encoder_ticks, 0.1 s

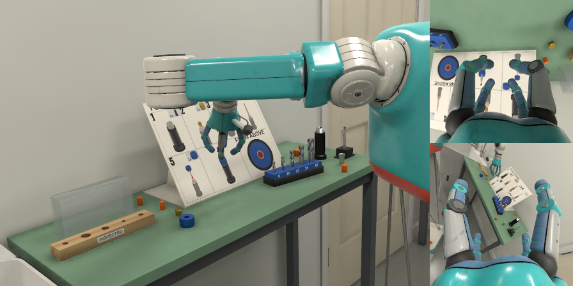R joints 16 37 20 117 -65 86 -123, 378 -257 310, 16 97 -17, 97 -19 -14, 126, tips 0 -73 123, 72 0 123, 0 72 123, -72 0 123. L joints 36 87 -39 118 74 -70 22, 438 421 151, 35 1 -94, -87 36 -32, 40, tips 0 27 123, 26 0 123, 0 -27 123, -26 0 123. Torso joints 516. Base. Camera -744 698 493, 94 -21 -26, -23 -97 -6
2228,2473,2272,3374,1308,3023,654,126,0,-73,123,72,0,123,0,72,123,-72,0,123,2458,3039,1602,3395,2887,1252,2297,40,0,27,123,26,0,123,0,-27,123,-26,0,123,516,0,0,2048

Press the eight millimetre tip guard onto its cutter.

2232,2476,2273,3375,1309,3022,659,126,0,-73,123,72,0,123,0,72,123,-72,0,123,2398,3134,1593,3350,2960,1368,2217,40,0,26,123,26,0,123,0,-27,123,-27,0,123,513,0,0,2048
